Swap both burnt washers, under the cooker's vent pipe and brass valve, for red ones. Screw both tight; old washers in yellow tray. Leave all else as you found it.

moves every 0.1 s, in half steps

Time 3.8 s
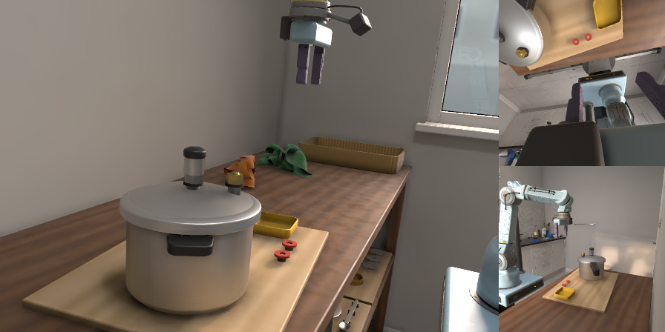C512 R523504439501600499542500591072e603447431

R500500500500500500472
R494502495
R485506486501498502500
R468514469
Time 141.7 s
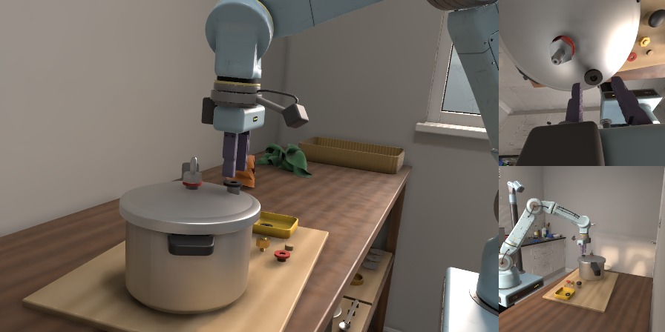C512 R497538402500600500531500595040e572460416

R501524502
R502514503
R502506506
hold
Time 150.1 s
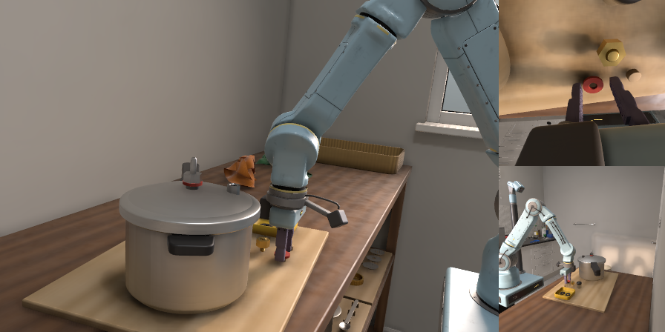C512 R520579429500600500531500595038e569462426

hold
hold
hold
R500500500500500500485
hold
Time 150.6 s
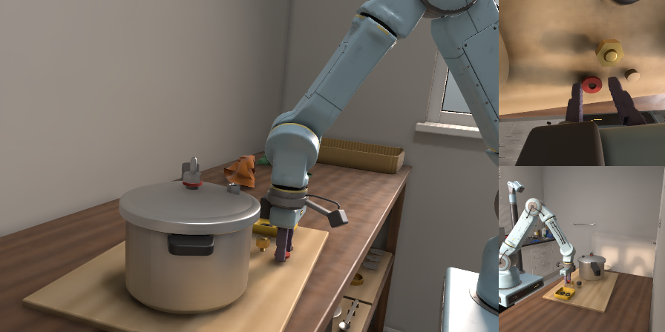C512 R520579429500600500531500595031e569462426

hold
hold
hold
R499500498500500500494
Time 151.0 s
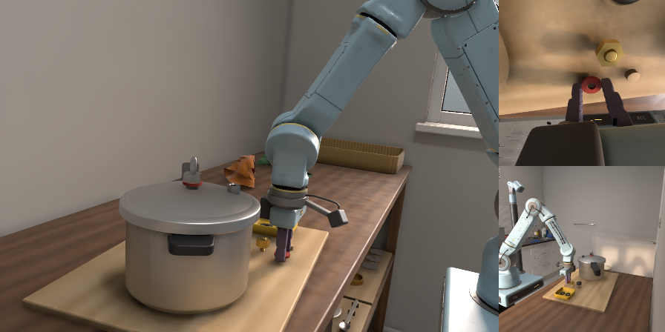C512 R520579429500600500531500595027e569462426

hold
R500500500
hold
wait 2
R500486500
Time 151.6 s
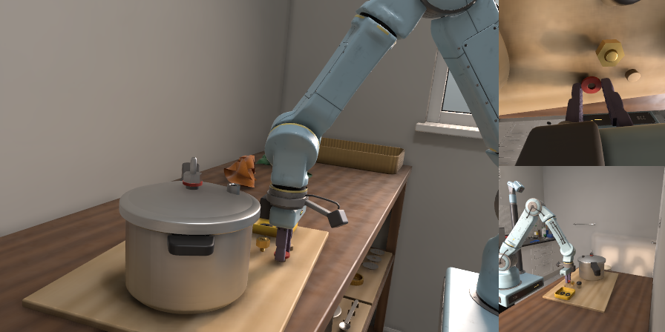C512 R520579429500600500531500595027e569462426

R500470500
R500456500
R499448498
R495428493
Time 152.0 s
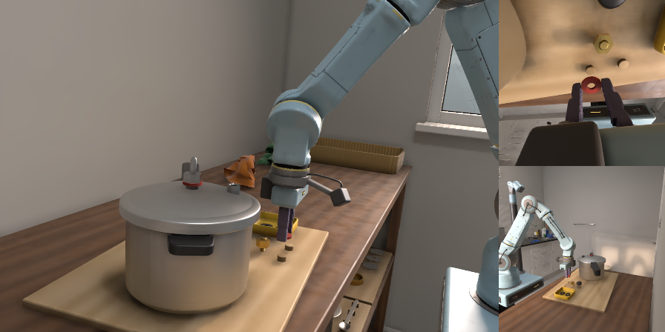C512 R520568429500600500531500595027e575458426

R488412486
R482408478
R475410471
R465418461
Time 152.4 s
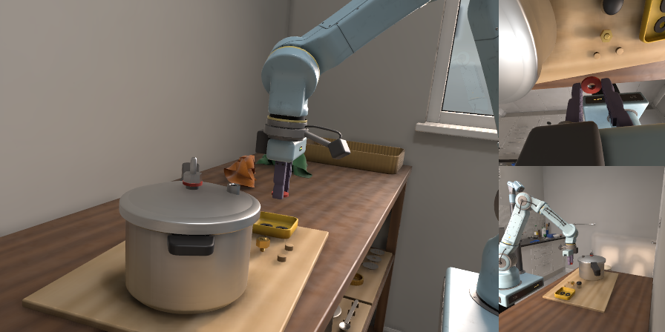C512 R515548424500600500531500595027e584453424

R457426452
R450442442
R444456437
R442472435
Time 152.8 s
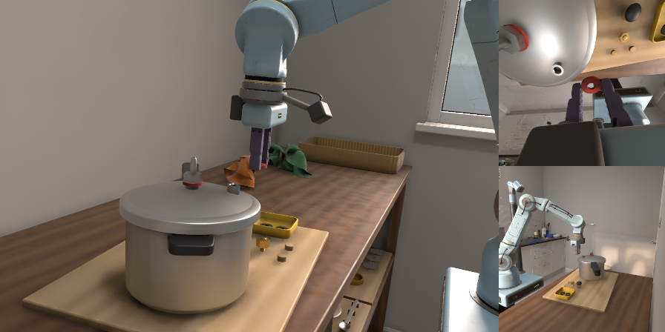C512 R504536411500600500531500595027e581455421

R449486441
R463500458
R478508476
R490506490
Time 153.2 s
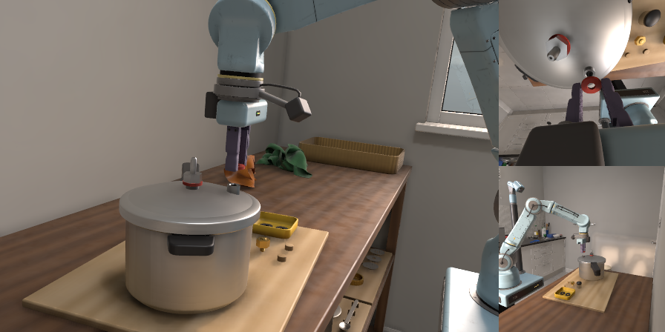C512 R497536403500600500531500595027e574459417

hold
hold
hold
R500512500e499502491
R503522500
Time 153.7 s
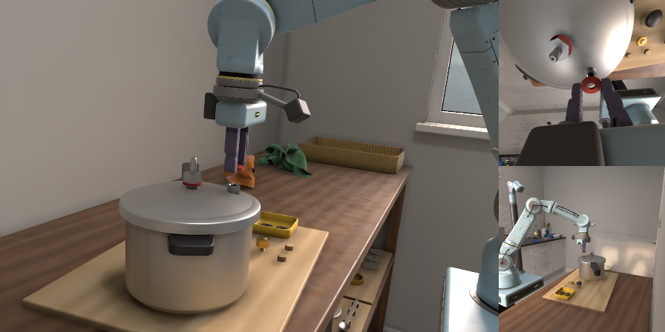C512 R497537403500600500531500595027e573459416

R502526499
R501524502
R500518500
R500508500
